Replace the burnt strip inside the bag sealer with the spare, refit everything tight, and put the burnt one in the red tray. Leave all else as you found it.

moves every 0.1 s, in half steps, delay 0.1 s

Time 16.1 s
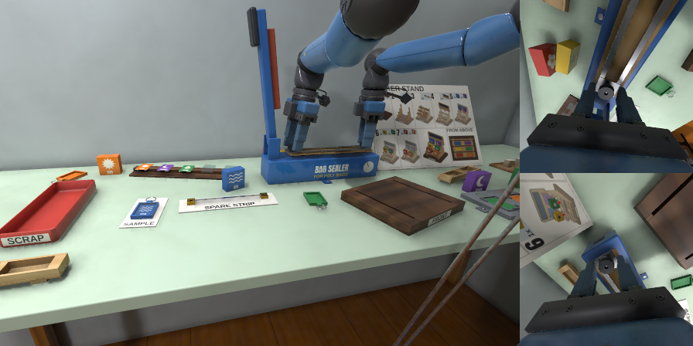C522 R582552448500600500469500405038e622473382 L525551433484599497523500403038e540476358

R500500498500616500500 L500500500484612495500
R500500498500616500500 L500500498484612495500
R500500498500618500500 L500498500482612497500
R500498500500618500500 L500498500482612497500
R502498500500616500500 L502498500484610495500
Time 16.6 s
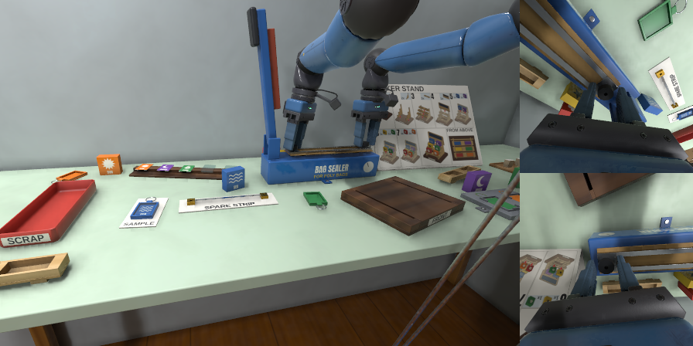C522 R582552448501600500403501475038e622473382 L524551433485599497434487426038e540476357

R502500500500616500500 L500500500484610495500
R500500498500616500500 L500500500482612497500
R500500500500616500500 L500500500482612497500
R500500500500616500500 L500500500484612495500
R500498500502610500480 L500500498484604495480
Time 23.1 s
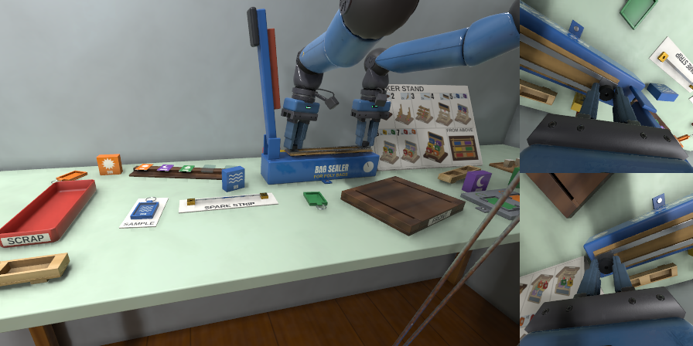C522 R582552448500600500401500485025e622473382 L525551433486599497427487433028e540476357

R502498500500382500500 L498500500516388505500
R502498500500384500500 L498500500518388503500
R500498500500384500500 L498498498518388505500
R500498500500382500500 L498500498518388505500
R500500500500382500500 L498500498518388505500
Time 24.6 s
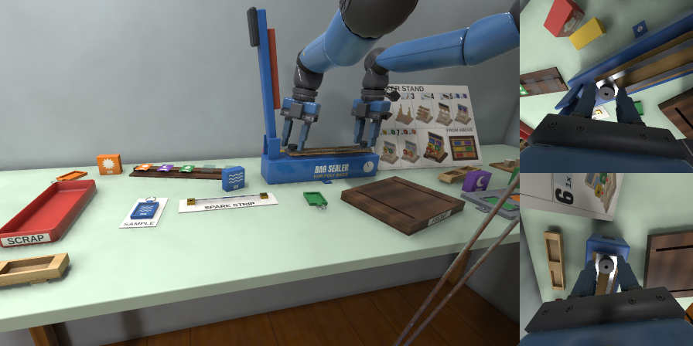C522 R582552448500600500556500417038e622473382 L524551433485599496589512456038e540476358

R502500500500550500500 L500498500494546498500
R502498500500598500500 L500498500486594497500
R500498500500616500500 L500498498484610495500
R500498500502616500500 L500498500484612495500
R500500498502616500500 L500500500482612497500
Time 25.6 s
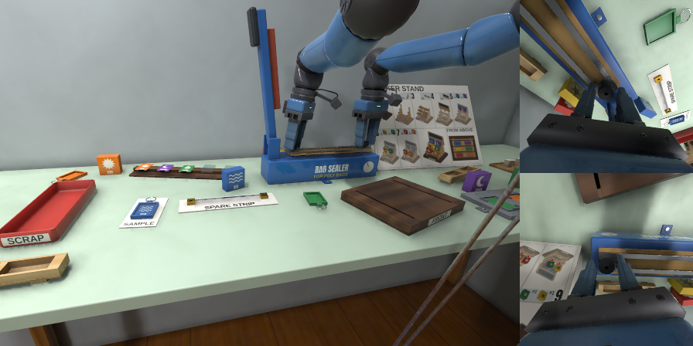C522 R582551448501600500407501464038e622473382 L524551433485599497443488419038e540476357

R500500500500616502500 L502498500482612495500
R500500498500616500500 L500498498482612495500
R500498500500616500500 L500500498484612495500
R500498500500618500500 L500500498484612495500
R500500500500618500500 L500500500484612497500
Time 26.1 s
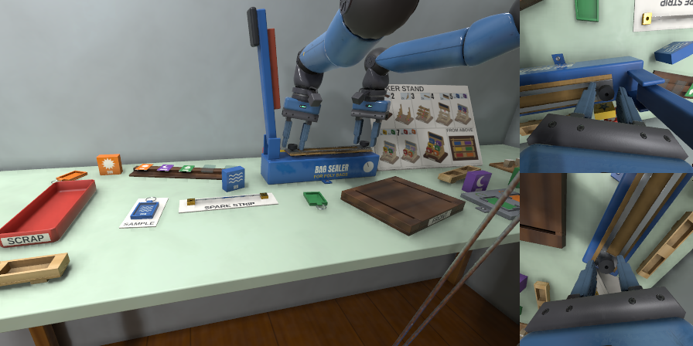C522 R582551448500600500434500575038e622473382 L525551433485599496404487524038e540476357

R500500498500610500480 L500498500484606497480
R500500498500572500500 L500500500488570497500
R500500500500532500500 L500500500494532498500
R500500500500510500500
R500498500500494500500 L500498498502494500500
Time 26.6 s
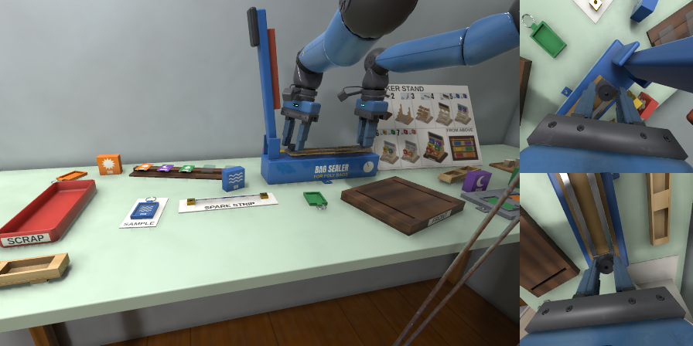C522 R582552448500600500485500599027e622473382 L525551433485599496430493571027e540476358

R500498500500452500500 L500498500508454502500
R500498500500408500500 L500498500514410505500
R502498500500386500500 L500498500516392507500
R502498500500384500500 L500498500516390507500
R500498500500384500500 L500500500518388507500
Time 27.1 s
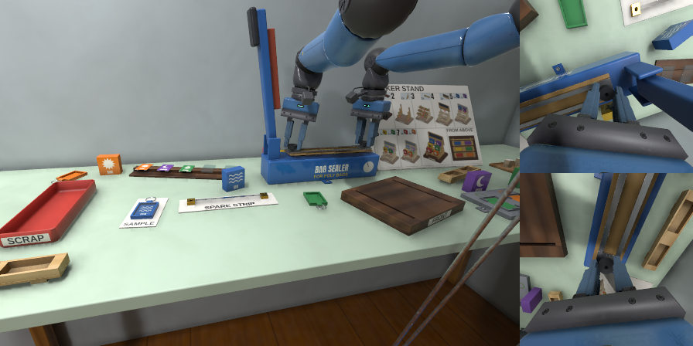C522 R582552448500600500426500567027e622473382 L525551433486599496402487513026e540476358

R500498500500382500500 L498500500518388507500
R500500500500382500500 L498500500516388505500
R500500500500384500500 L498500500516388505500
R502500500500384500500 L498500500518388505500
R502500500500384500500 L498500500518388505500
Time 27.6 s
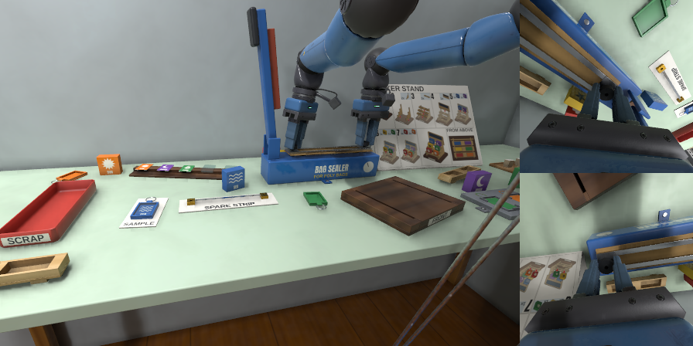C522 R582551448500600500411500454027e622473382 L525551433485599496451489413026e540476358

R502500500500382500500 L498498498518386505500
R500500500500382500500 L498498498518388505500
R500500500500384500500 L498500498516388505500
R500500500500384500500 L498500498518388505500
R500500500500382500500 L498500498520388507500
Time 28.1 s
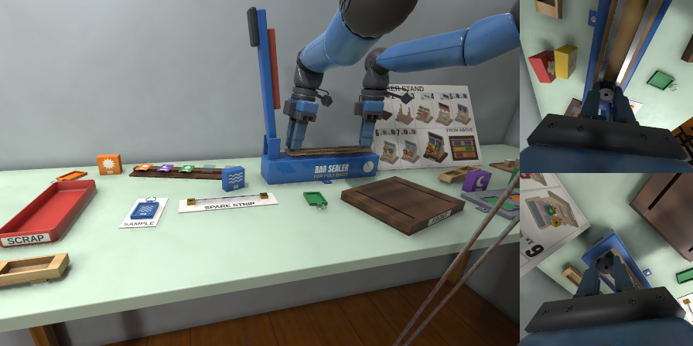C522 R582551448500600500491500400027e622473382 L525551433485599495544502410026e540475358

R500500500500390500511 L498500498518394507512
R500500500500426500500 L498500498512428505500
R500500500500466500500 L498500498508466504500
hold
R500500500500498500500
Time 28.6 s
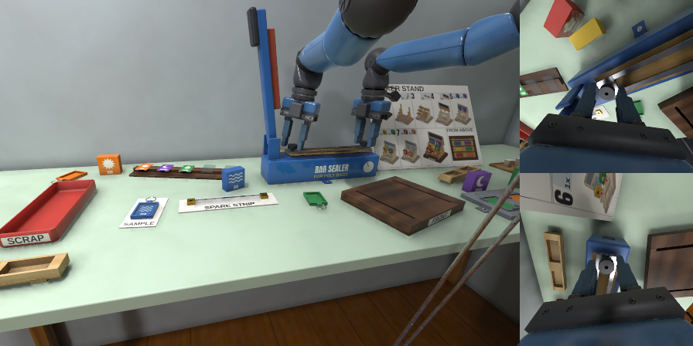C522 R582552448500600500556500417038e622473382 L524551433485599496589512457038e540475358

hold
hold
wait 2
R500498498500550500500 L500498500492546498500
R500498498500598500500 L500498500486594497500
R500498500500614500500 L500498500484610497500
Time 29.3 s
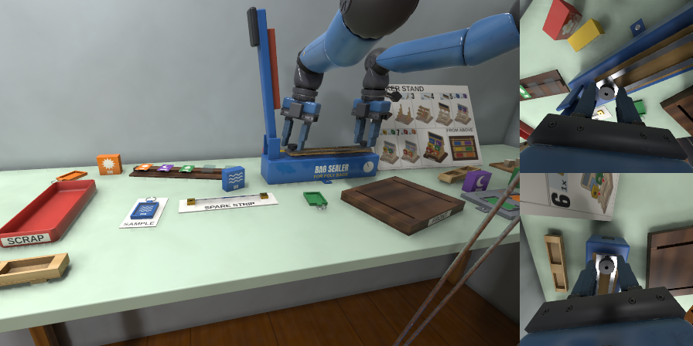C522 R582551448500600500543500410038e622473382 L524551433485599496582511444038e540476358

R500498500500616500500 L502500498482610497500
R500500500500618500500 L502500500482612495500
R500500500500616500500 L500500500482612495500
R500498500500616500500 L498498500484612495500
R500498498500616500500 L500498500484612495500
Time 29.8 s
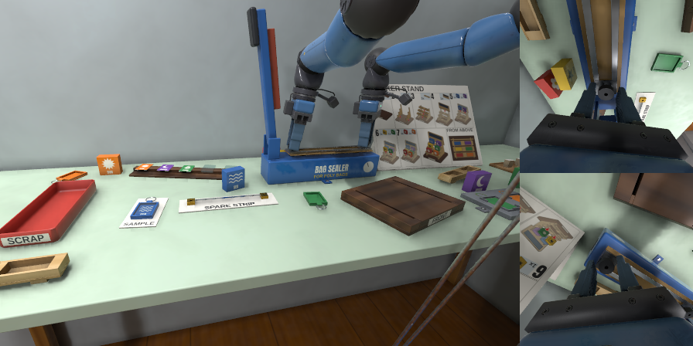C522 R582551448500600500439500420038e622473382 L525551433484599496492495400038e540476358

R500500498500618500500 L500500498482612495500
R500500500500618500500 L500500500482612497500
R500500500500616500500 L500498500484612497500
R502500500500616500500 L502500500484612495500
R502500498500616500500 L500500500482612495500
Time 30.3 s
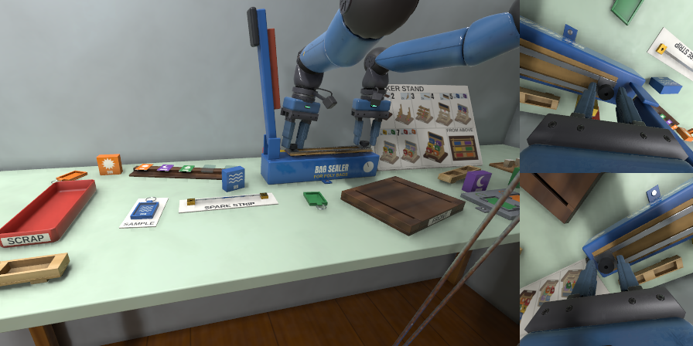C522 R582551448500600500402500519038e622473382 L525551433485599497409485461038e540476357

R500498498500616500500 L500498500482612497500
R500498500500616500500 L500498498484610497500
R500500500500610500480 L500500498484604495480
R500500500500574500500 L500500500490570496500
R500500500500534500500 L500500500496532498500
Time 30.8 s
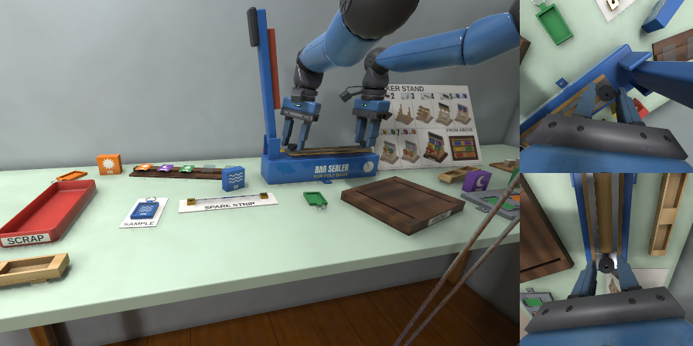C522 R582551448500600499471501596038e622473382 L525551433485599496421491560038e540476358

L500500498498512500500
R500500500500494500500 L500500500500494502500
R500500500500452500500 L500500500506452502500
R500500500500406500500 L500500500514410503500
R500500500500386500500 L500500500518392505500
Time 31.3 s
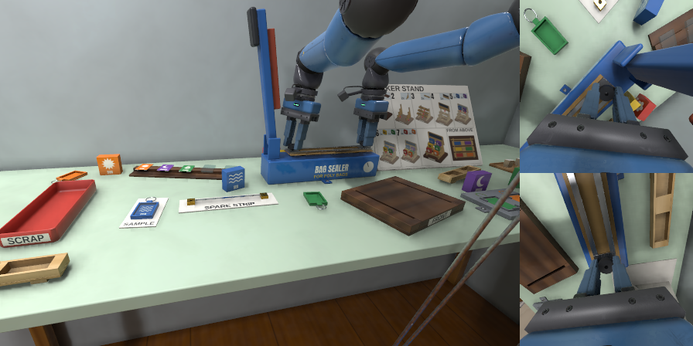C522 R582551448500600499471501596025e622472382 L525551433486599495421491560027e540475358

R500500498500384502500 L500500500518388509500
R500500498500384500500 L500500500518388509500
R500500498500384500500 L498500500518388509500
R500500498500382500500 L498502500518388509500
R500500500500382500500 L498502500516388509500
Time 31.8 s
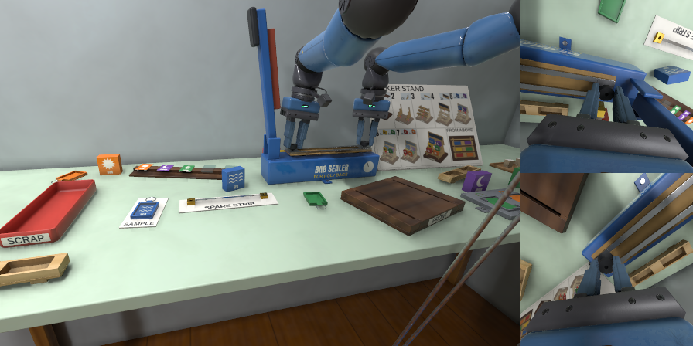C522 R582551448501600500400501507025e622473382 L525551433487599496414487450027e540476357

R500500500500382500500 L498502500516388507500
R502500500500384500500 L498502500516388505500
R502500500500384500500 L498502500516388505500
R502500500500384500500 L498502498516388505500
R500500500500382500500 L496502498518388505500
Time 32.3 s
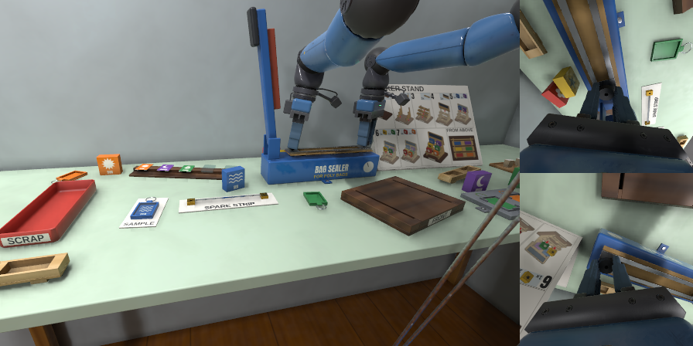C522 R582551448500600501440501420025e622473382 L525551433485599496492495400027e540476358

R502500500500382500500 L496500498518388505500
R502500500500384500500 L498500498518388505500
R502500500500390500513 L498502498518394505512
R500500500500426500500 L498502498512428505500
R500500500500466500500 L498502498506466504500
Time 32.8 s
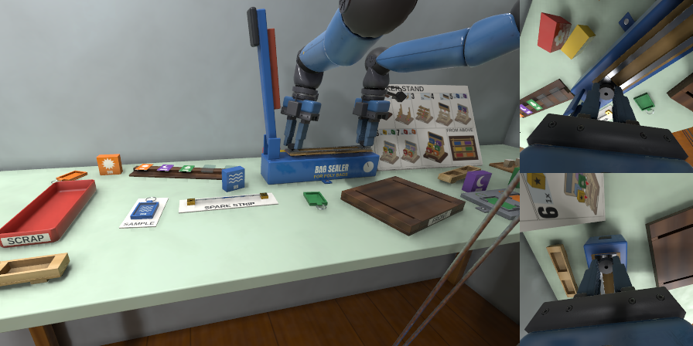C522 R582551448500600500549500413027e623473381 L525551433485599495585510449026e540475358

hold
hold
hold
hold
hold
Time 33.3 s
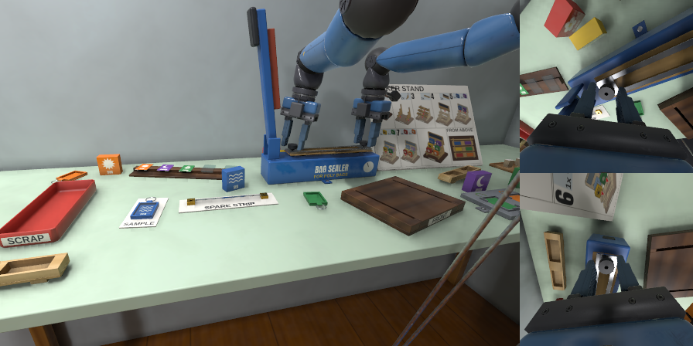C522 R582551448500600500556500417038e623473381 L524551433485599496589512456038e540476358

R500500500500548500500 L502498500494546498500
R500500500500598500500 L500498500486594497500
R500498500500614500500 L500500500484610495500
R500498498500616500500 L500500500484612495500
R500500498500618500500 L500498500482612497500
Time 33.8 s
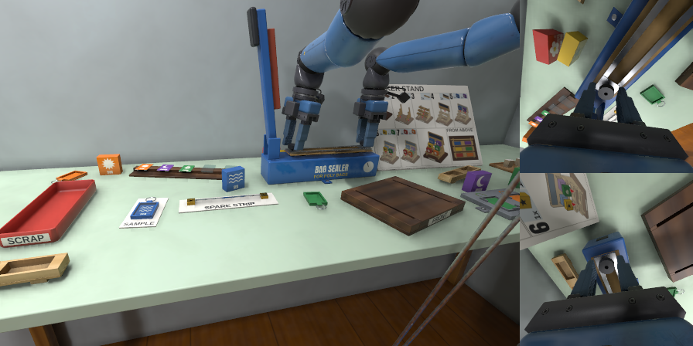C522 R582551448500600500502501400038e622473381 L525551433485599496552505415038e540476357

R502500500500618500500 L500498500482612497500
R502500500500616500500 L500500500484612495500
R500500500500616500500 L500500500484612495500
R500498500500618500500 L500498500482612497500
R500498500500618500500 L500498500482612497500
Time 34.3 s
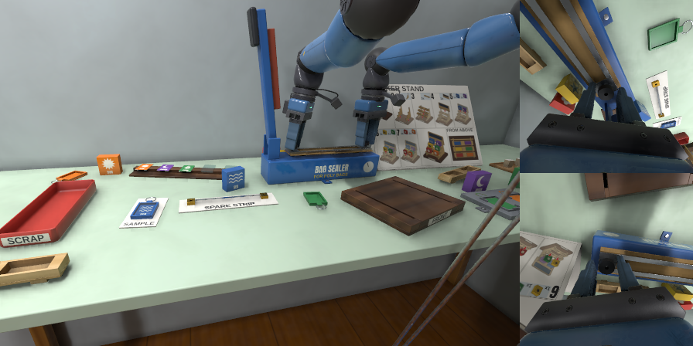C522 R582551448501600500411501454038e622473382 L525551433485599497451490413038e540476357

R500500500500616500500 L500500498482612495500
R500500498500616502500 L500500498484610495500
R500500498500616502500 L500500500484610495500
R500500498500616500500 L500500500482612497500
R500498500500616500500 L500498500482612497500
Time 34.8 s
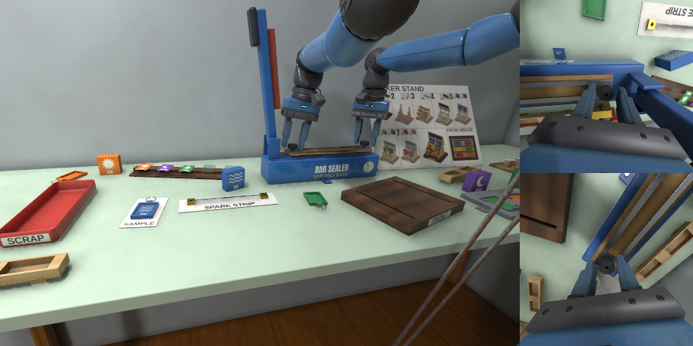C522 R582551448500600500426500567038e622473382 L524551433485599496402486513038e540476358

R500498500500610500480 L502498500484606495480
R500500500500574500500 L500500500490570496500
R500500500500534500500 L500500500496532498500
L500500498498510500500
R500498500500494500500 L500500498500494502500
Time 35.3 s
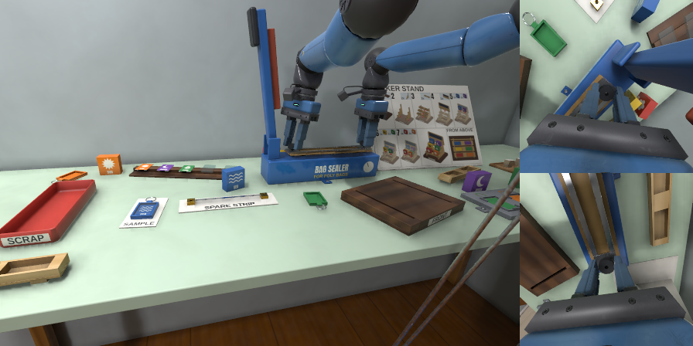C522 R582551448500600500485500599028e622473382 L525551433486599496430492571027e540476358

R500498500500452500500 L500500498506454502500
R500498500500408500500 L500500498514412503500
R500500500500386500500 L500500500518392507500
R500500500500382500500 L500500500518388509500
R500500500500384500500 L500500500518388509500
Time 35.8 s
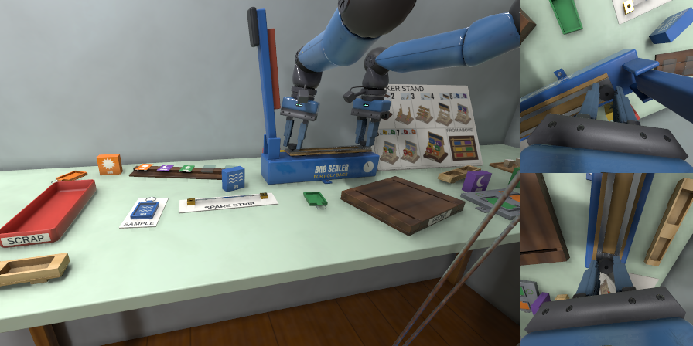C522 R582551448500600500426500567027e622473382 L525551433487599495402487513028e540475358

R500500500500384500500 L498500500518388509500
R500500500500384500500 L498502500516388509500
R500500500500384500500 L498502500516388507500
R500500500500384500500 L498502500516388507500
R502500500500384500500 L498502500516388505500
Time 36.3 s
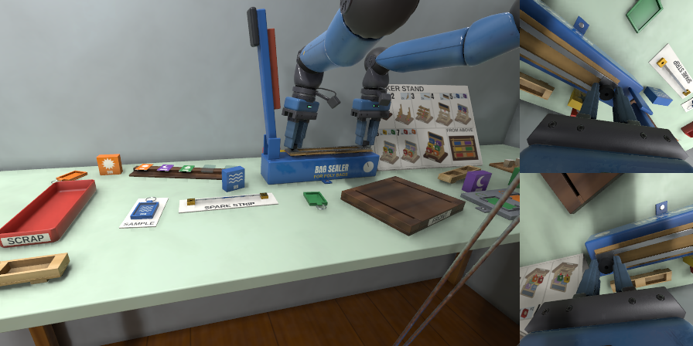C522 R582551448500600500403500474027e622473382 L525551433485599497434488426028e540476357

R502500500500382500500 L498502498518388503500
R500500500500382500500 L498502498518388505500
R500500500500384500500 L498502498518388505500
R500500500500384500500 L498500498518388505500
R502500500500382500500 L498500498518386505500
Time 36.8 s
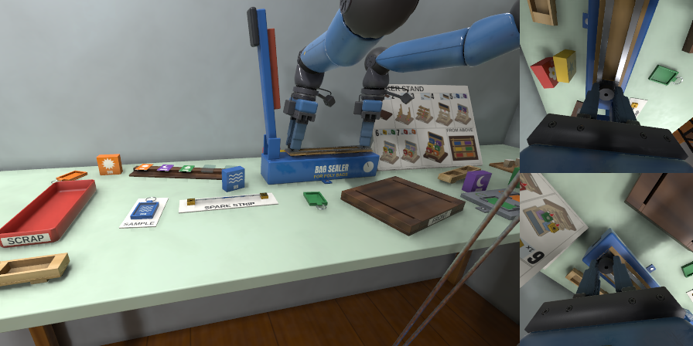C522 R582551448500600500491500400027e622473382 L525551433485599496543503410027e540476358

R500500500500390500511 L498500498518394505511
R500500500500426500500 L498500498512428505500
R500500500500466500500 L498500496506466504500
R500500500500488500500 L498500496504490504500
hold
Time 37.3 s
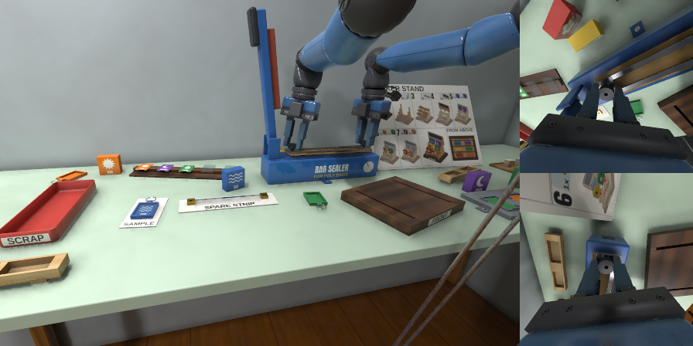C522 R582551448500600500556500417029e622473381 L525551433486599495589510456027e540475358

hold
hold
hold
hold
hold
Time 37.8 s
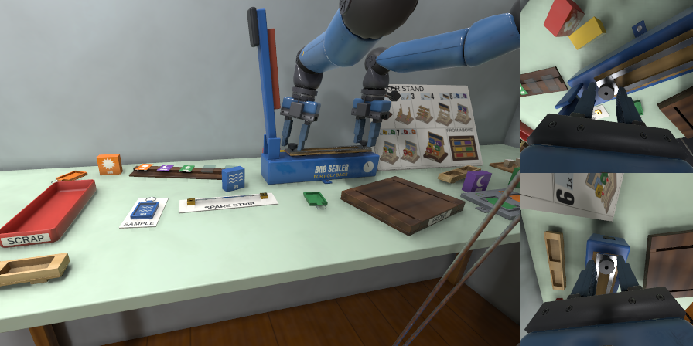C522 R582551448500600500557500418038e622473382 L524551433485599496589512456038e540476357

L500500502
hold
hold
R500498498500544500500 L500498500492546498500
R500498498500588500500 L500498500486592497500
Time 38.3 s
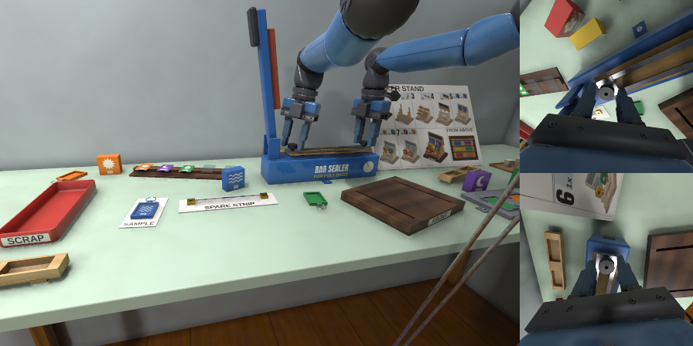C522 R582551448500600500553500415038e622473382 L525551433484599496587512452038e540476358

R502500500500602500500 L500498500484608495500
R502500500500602500500 L500500498484610495500
R500498500500602500500 L500500500484612497500
R500500500500602500500 L500500500482612497500
R500500500500604500500 L500498500482612495500
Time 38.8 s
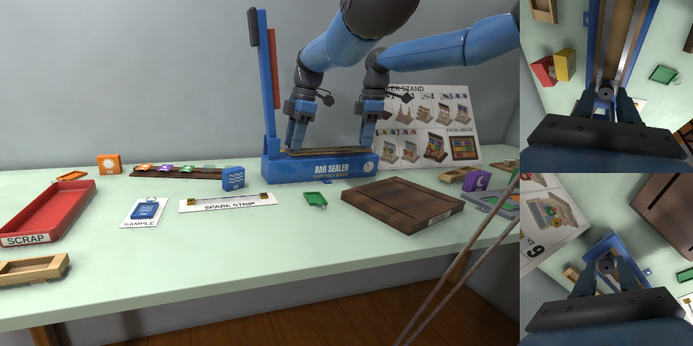C522 R582551448500600500470500405038e623473381 L524551433484599497514499401038e540476357

R500500500500604500500 L500498500484610495500
R500498500500602500500 L500500498484610495500
R500498498500596500480 L502500500484604497480
R500498498500566500500 L500498500488570499500
R500500500500530500500 L500498500494532498500
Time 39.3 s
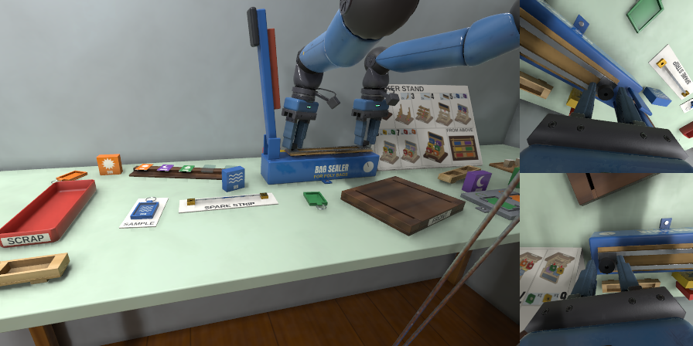C522 R582551448501600500403501476038e622473382 L525551433485599497418486444038e540476357

R500500500500510500500 L500500500498510500500
R500500500500496500500 L500500498502494500500
R500500500500456500500 L498500498508452502500
R500500500500414500500 L498500498514410503500
R500500500500396500500 L498500500516390505500
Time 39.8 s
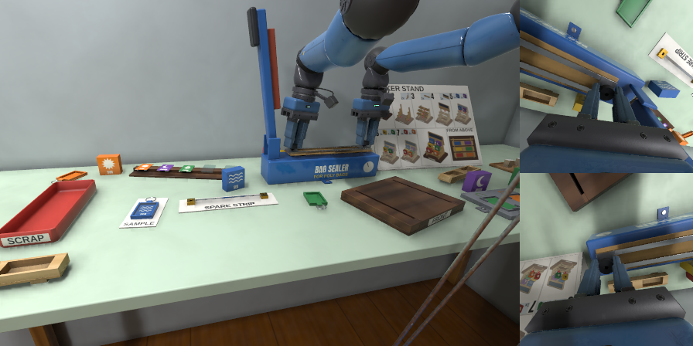C522 R582551448501600500408501462025e622473382 L525551433486599497428487432026e540476357

R500500500500396500500 L498500500516384505500
R500500500500394500500 L498500498516384505500
R500500500500394500500 L498500498516388505500
R500500500500394500500 L500500498510396504500
R500500500500394500500 L500500498504402502500
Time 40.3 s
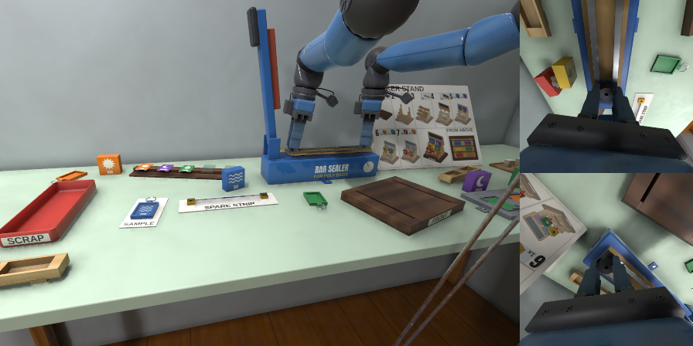C522 R582551448500600500482500402025e623473381 L525551433485599496526500403025e540475359

R500500500500394500500 L500500498500406502500
R500498500500402500490 L500498498498416500490
R500494500500440500500 L500496498500448500500
R500492498 L498494498
R500494498 L498494498
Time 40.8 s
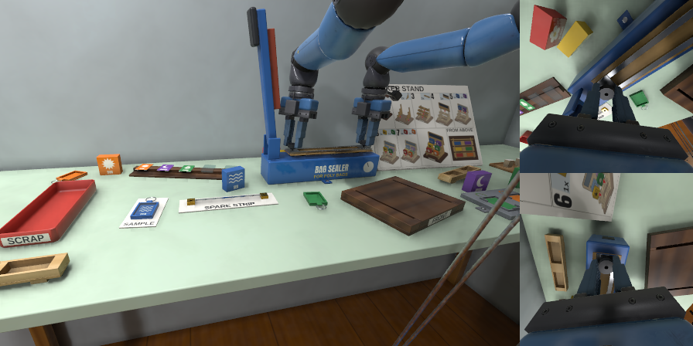C522 R582551448500600500555500417025e623473381 L525550433491599487580500441025e539472363

R500498498500500500500 L500496498500500500500
hold
hold
hold
R500498500
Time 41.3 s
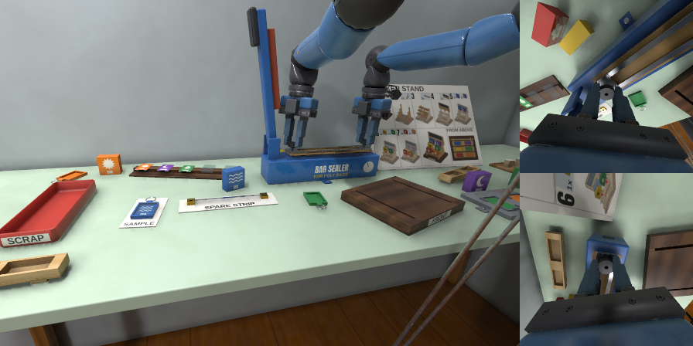C522 R582550448500600500556500417025e623473381 L525550433491599488581500442025e539472363

hold
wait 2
R500484498 L500486498
R504470498500504500500 L500474494500502500500
R514470491500526500500 L501472478500514500500
R527478485500552500500 L504478458500528500500
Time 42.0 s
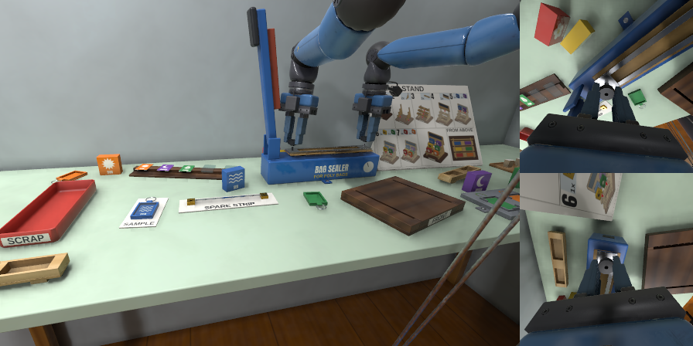C522 R582547448500600500555500417025e623474380 L525547433491599488581500441025e539473362

R537492480500572500500 L509494437500538502500
R543504476500584500500 L510508423500546502500
R547510474500590500500 L510518417498552500500
R549510476500592500500 L506524418498556500500
R547512476498592500500 L495538432500562500500
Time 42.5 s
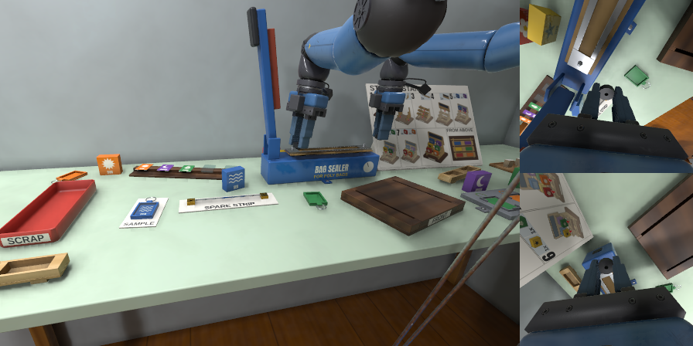C522 R592545443500600501490501401025e631480372 L527546416486599492553501415025e542484341

R545514478498592500500 L484552449500566500500
R541518478500592498500 L471566475498562500500
R539522480500594498500 L464574498500554500500
R537530482500594500500 L470572507500536500500
R533534484500592500500 L482564505500518500500
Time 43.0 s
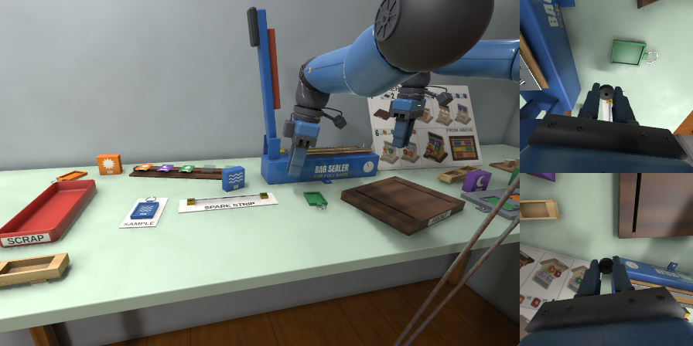C522 R605550436501600500417501445025e637484364 L521562405484599500499500400025e542487327

R531536484500590500500 L492546502500508500500
R529540485500592500500 L500530500
R525544487500592500500 L502514500
R521546487500588500500
R518550489500564500500
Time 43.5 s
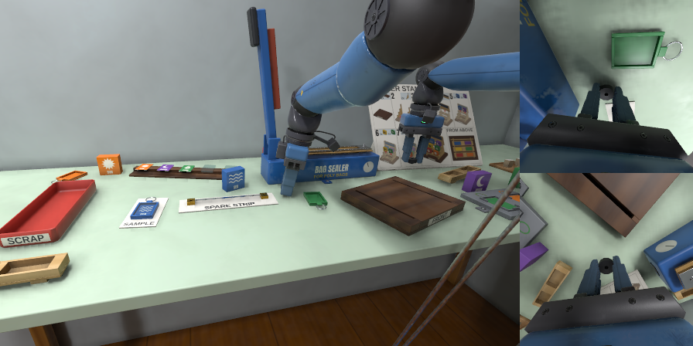C522 R613562432500600499407501536025e641486359 L519573405484599501490500401025e541486331

R512552493500536500500
R506544498502516500500
R502532500502506500523 L500500500500500500523
R502518500500500500500
R500504500
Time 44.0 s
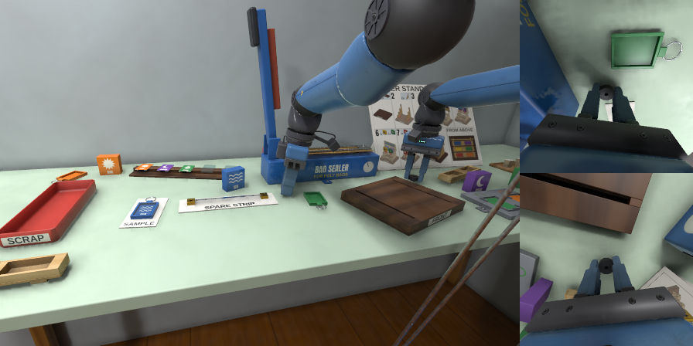C522 R616573431500600500419501559025e641485361 L519573405484599501490500400025e541486331

hold
hold
hold
hold
hold
